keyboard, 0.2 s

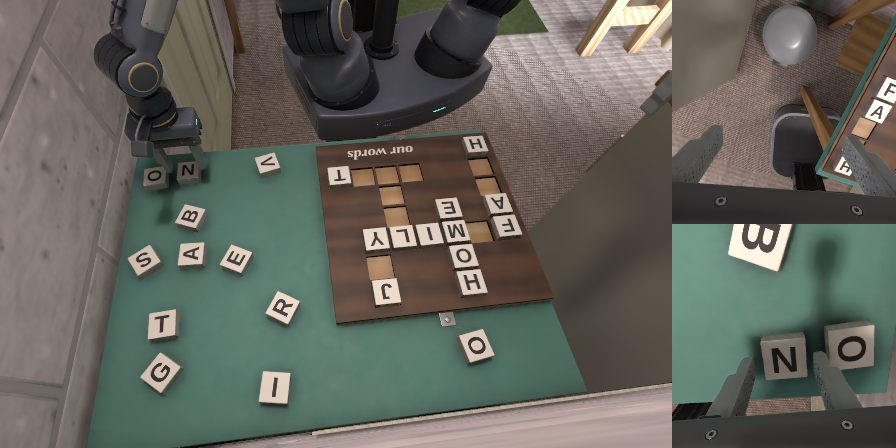R -286 576 449, 1 100 0, -99 1 -14, 53. L 510 371 424, 0 100 0, -92 0 -38, 110. Base. Camera 615, 1 88 48, 100 -1 0

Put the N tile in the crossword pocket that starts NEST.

R> f8
